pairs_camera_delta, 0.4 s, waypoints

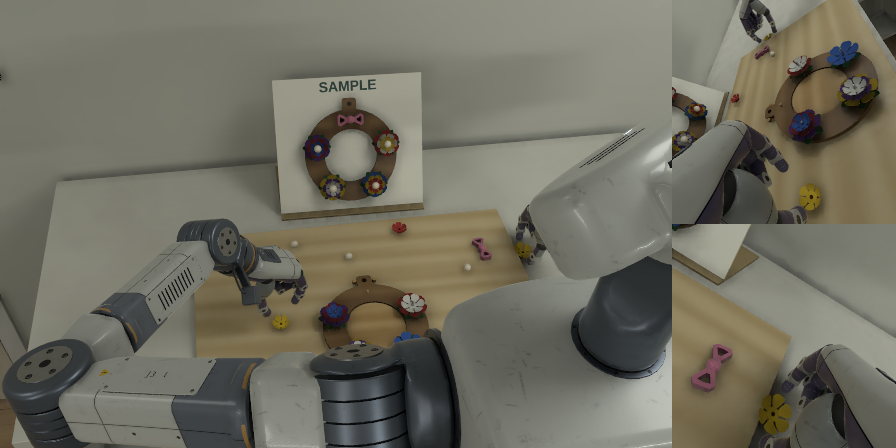R 373 44 1354, -19 70 69, -15 -71 68, 30, tips 15 16 125, 15 78 125, 7 43 74, -10 40 66, -21 39 59. L -94 137 1179, -3 70 71, -86 35 -37, 23, tips 15 -20 125, 15 -74 125, 7 -43 74, -10 -40 66, -22 -39 60. Base. Camera 1006, 3 -70 -71

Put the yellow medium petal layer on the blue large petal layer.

R: position x=-2 y=+5 z=+4 rotation rx=+0.1 ry=+0.0 rz=+0.0 grip=-1 thumb thumb_x=+0 thumb_y=-1 thumb_z=+0 index index_x=+0 index_y=+0 index_z=+0 middle middle_x=+0 middle_y=+0 middle_z=+0 ring ring_x=+0 ring_y=+0 ring_z=+0 little little_x=+0 little_y=+0 little_z=+0 | L: grip=+1 thumb thumb_x=+0 thumb_y=+0 thumb_z=+0 index index_x=+0 index_y=+0 index_z=+0 middle middle_x=+0 middle_y=+0 middle_z=+0 ring ring_x=+0 ring_y=+0 ring_z=+0 little little_x=+0 little_y=+0 little_z=+0 | base forward=+0 left=+0 turn_left=+0.0
